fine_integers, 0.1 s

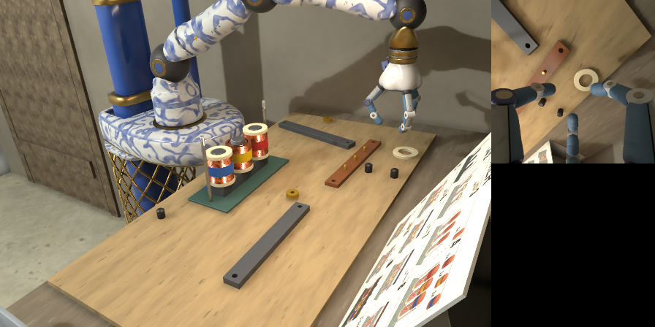R 620 227 97, -1 -1 -100, 94 33 -2, 59, tips 0 -38 139, 33 18 139, -33 18 139. Base. Camera 1045 -654 498, -66 60 -46, 70 71 -9
62028,22712,9657,-18120,-25593,231,5902,0,-3756,13927,3279,1834,13892,-3252,1846,13904,0,0,0

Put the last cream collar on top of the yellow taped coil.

63762,24569,6381,-18019,-25784,64,5881,0,-3738,13909,3242,1841,13935,-3271,1848,13903,-4,4,1
